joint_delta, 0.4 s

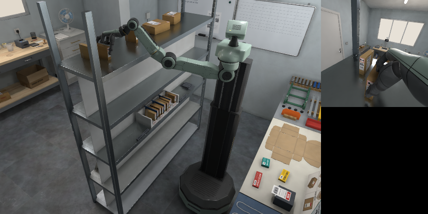R joints 63 93 48 4 -84 32, 518 -727 835, 51 -16 -85, 8 -97 23, 72, tips 14 4 151, 27 50 77, 5 140 147, -13 45 71. Torso joints 827. Base. Camera 1554 440 1440, -67 -45 -58, -56 83 1

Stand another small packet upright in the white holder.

R498502506498493502485t500511501i500499501m501489503r500500501 B500500500
